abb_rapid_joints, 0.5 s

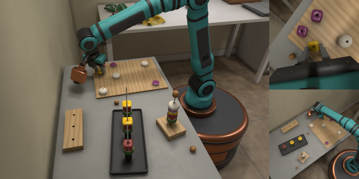R joints -24 12 98 -13 82 -45, 677 217 31, -10 -29 -95, -95 31 0, 35. Camera 397 1142 660, 8 -78 -63, -100 -9 0
MoveAbsJ [-23.9,11.6,98.5,-13.2,82.4,-44.6], vmax, fine, tool0;
g_MoveTo 35.3;

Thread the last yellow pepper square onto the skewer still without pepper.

MoveAbsJ [-31.9,11.9,92.5,-11.3,89.6,-38.3], vmax, fine, tool0;
g_MoveTo 29.3;
